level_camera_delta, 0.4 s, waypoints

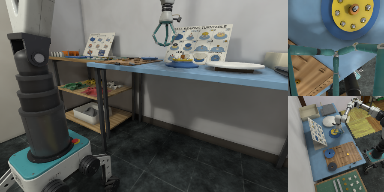R 124 5 883, -1 100 0, -30 0 -96, 11, tips 0 -11 167, 11 6 167, -10 6 167. Base. Camera 879, 1 33 94, 100 -2 0

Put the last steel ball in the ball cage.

R628518465499510499489t500505498i493496496m507496496 B500500500
